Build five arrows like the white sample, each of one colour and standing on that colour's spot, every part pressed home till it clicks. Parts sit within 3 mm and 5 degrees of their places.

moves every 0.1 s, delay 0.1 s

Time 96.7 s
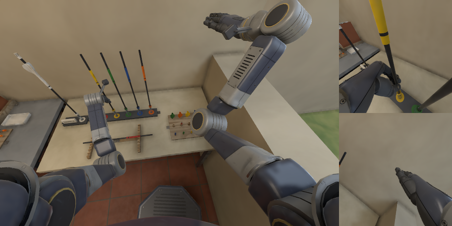C554 R543562380486588545473453584028t555604574i526641601m505653602r482645597l460623585e531594309 L402654388522588542589499454001t515462624i523448625m506444626r491460559l480462554e443628283

hold
R499500498 Lt500496499i500502499m500503499l500501500
R498500498 L501499499t501500500i500501500m500501500l500500501
R498500498 Lt500502500i500498500m500498500l500499500
R498500498 Lt500503500i500497500m500497500l500499500
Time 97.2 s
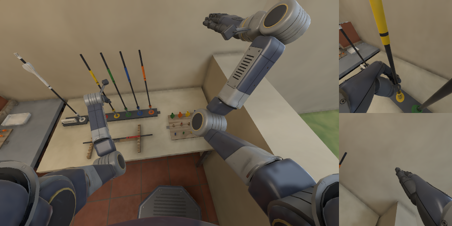C554 R542562379486588545473453584028t555604574i526641601m505653602r482645597l460623585e531594309 L402654388522588542589499454002t515463625i524448626m507443626r491460559l479462554e443628283

R497501498 Lt500503500i500496500m500496500
R496501498 L500499497t500507500i500489500m500492500r500500502l500500501
R495501498 L496499490t500507500i500489500r500500503l500500503
R495501498 L493499480r500500504l500500503
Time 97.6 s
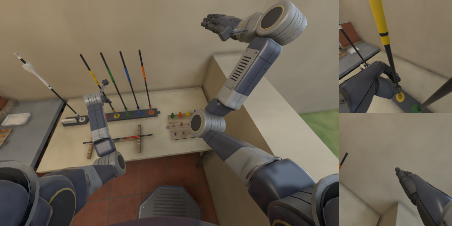C554 R540563379486588545473453584028t555604574i526641601m505653602r482645597l460623585e530595308 L401655386522588542589499454017t515469625i524438625m507436626r491460561l479461555e443628281

R494501497 L495499466r500499503l500500503
R494501497 L500499455499500501500r499499503l500500503
R494502497 L503500453498502502500r500500502
R494502497 L505501456497504504500r500500502
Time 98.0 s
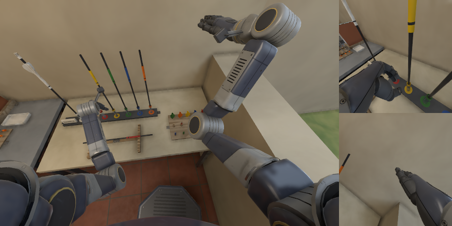C554 R538564379486588545473453584028t555604574i526641601m505653602r482645597l460623585e529596307 L400654372521589541589500454022t515472625i524435625m507434626r490459564l478461559e445632272

R493503498 L504504466495505507500
R491503498 L502506477493507510500
R491502498 L500506486492509511500
R491502497 L499507490491509512500
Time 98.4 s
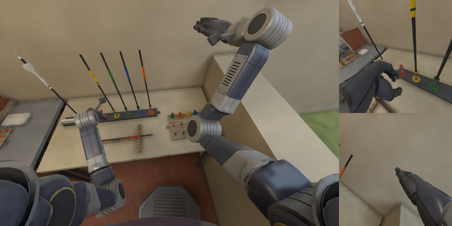C554 R534565378486588545473453584028t555604574i526641601m505653602r482645597l460623585e527598306 L400657359514594532584506446022t515472625i524435625m507434626r490460565l478461559e447635260

R490503497 L499507492491509513500
R490503497 L499507492491510513500
R491502496 L499507491491510513500
R491502496 L500508491491509513500
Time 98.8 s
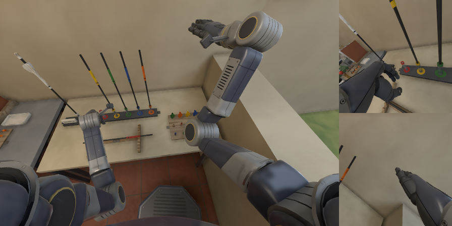C554 R530566377486588545473453584028t555604574i526641600m505653602r482645597l460623585e525600303 L399660355499598518573513433022t515472625i524435625m507434626r490460565l478461559e447635257

R491503497 L500508492491509513500
R491503498 L499508492491509513500
R491502497 L500508492491509513500
R491502497 L500508491491509513500
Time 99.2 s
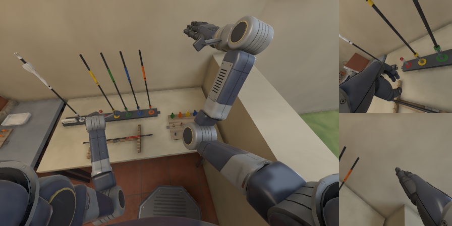C554 R525568377486588545473453584028t555604574i526641600m505653602r482645597l460623585e524601301 L398664351481598506560516422022t515472625i524435625m507434626r490460565l478461559e447636255

R492502497 L499508491491509513500
R493502497 L499508491491510513500
R494502498e495501496 L500508491491510512500
R494502498 L500508491491509512500
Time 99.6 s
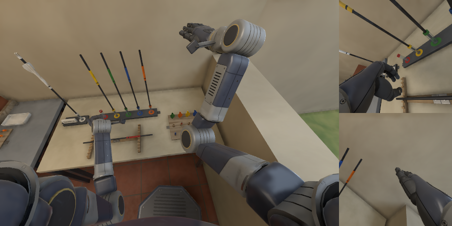C554 R522569376486588545473453584028t555604574i526641600m505653602r482645597l460623585e522603300 L397668347462592496544515412022t515472625i524435625m507434626r490460565l478461559e447636251

R495502498 L500509491492509513500
R495501498 L499509491492509513500
R495501498 L499508491491509513500
R496501498 L499509490491509513500
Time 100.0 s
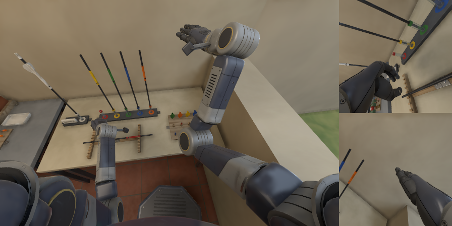C554 R519570376486588545473453584028t555604574i526641600m505653602r482645597l460623585e521604298 L395672343444582491529510405022t515472625i524435625m507434626r490460565l478461559e448636247

R497501498 L500510491492509512500
R497500498 L500511492493508510500
R498500498 L500517494495506508500
R498500498 L500523495496504505500
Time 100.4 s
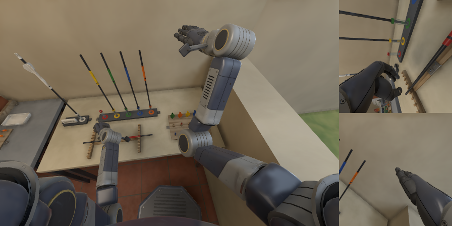C554 R517571376486588545473453584028t555604574i526641600m505653602r482645597l460623585e520604297 L394676340429570490516502401022t515472625i524435625m507434626r490460565l478461559e448635242

R498500498 L500523497498502503500
R498500498 L500518498
L501510499
hold
